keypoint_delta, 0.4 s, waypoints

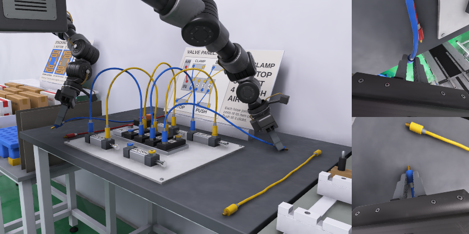R 337 335 1024, 51 86 -4, -8 0 -100, 14. L -421 300 1161, -27 85 -45, 23 -40 -89, 15. Camera 345, 0 23 97, 100 -1 0

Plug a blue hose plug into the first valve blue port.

R499501499500500486503500515 L519475490551515513573505487
